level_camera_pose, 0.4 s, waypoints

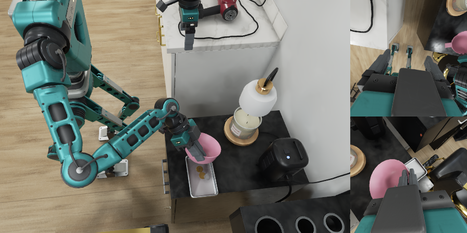R 97 742 306, 55 70 -46, -39 -27 -88, 7. L 49 554 679, 0 100 0, 11 0 -99, 94. Camera 868, 1 85 53, 100 -2 0
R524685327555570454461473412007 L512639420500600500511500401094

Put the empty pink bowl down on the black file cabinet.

R521692341561569460443503418000 L512638420
